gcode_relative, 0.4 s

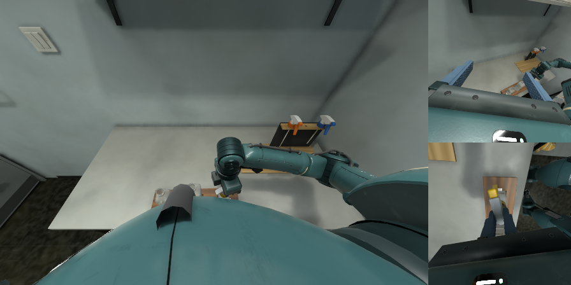R 297 -93 171, 0 0 -100, -100 -9 0, 16. L 343 399 619, 65 -63 -42, -70 -71 -1, 110. Base. Head -11 50. Camera 105 -15 657, 64 -13 -76, -19 -98 0

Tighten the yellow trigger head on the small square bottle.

T1 G91 G1 X0.0 Y0.1 Z0.0 A-0.3 B0.1 C-0.9 S36.3
